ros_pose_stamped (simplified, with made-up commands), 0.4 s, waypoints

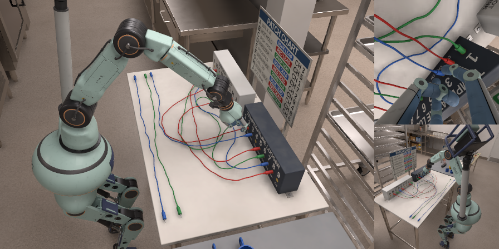R 578 -134 88, 42 4 -90, 90 10 43, 28, tips 0 28 103, 17 9 146, -17 9 147. Base. Camera 131 -1050 1037, 18 71 -68, 97 -24 0
pose: {position: {x: 0.5777, y: -0.1343, z: 0.0883}, orientation: {x: 0.653, y: 0.725, z: 0.159, w: 0.150}}
gripper: {position: 0.0285}
thumb: {thumb_x: 0.0000, thumb_y: 0.0282, thumb_z: 0.1028}
index: {index_x: 0.0171, index_y: 0.0092, index_z: 0.1463}
middle: {middle_x: -0.0167, middle_y: 0.0091, middle_z: 0.1470}
base: {forward: 0.0000, left: 0.0000, turn_left: 0.000}

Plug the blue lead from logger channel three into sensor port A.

pose: {position: {x: 0.5048, y: 0.0133, z: 0.0880}, orientation: {x: 0.504, y: 0.836, z: 0.184, w: 0.113}}
gripper: {position: 0.0286}
index: {index_x: 0.0170, index_y: 0.0092, index_z: 0.1463}
middle: {middle_x: -0.0165, middle_y: 0.0091, middle_z: 0.1470}
